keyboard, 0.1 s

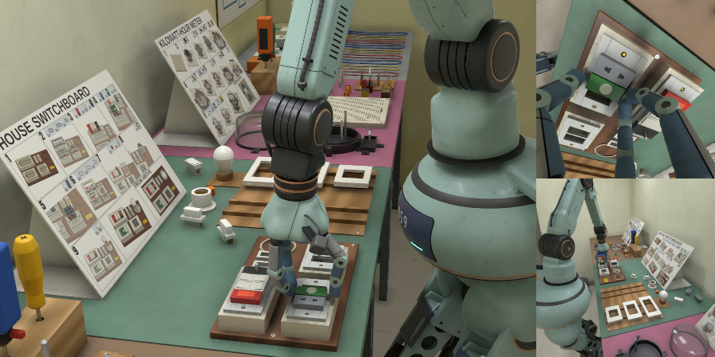R 19 549 900, -4 100 4, -98 -5 20, 36, tips 0 -61 147, 8 3 147, -7 3 147. Base. Camera 611, -1 39 92, 100 3 0

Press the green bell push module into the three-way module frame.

> r3 z5 index -1 -1 -1 middle 2 -1 0
